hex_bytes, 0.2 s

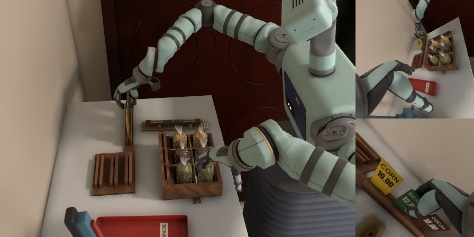R -176 835 1046, -5 100 0, -99 -5 -9, 20, tips 13 22 104, 18 54 105, 3 56 105. L 97 673 582, -1 100 0, 77 1 -64, 81, tips 13 10 103, 18 -89 104, 3 -89 106. Base. Camera 923, 0 65 76, 100 0 0

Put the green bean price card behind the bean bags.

8077F780A800800800D498018168008007D98018007E0800800800800800800800000800800800800800800800800800800800800
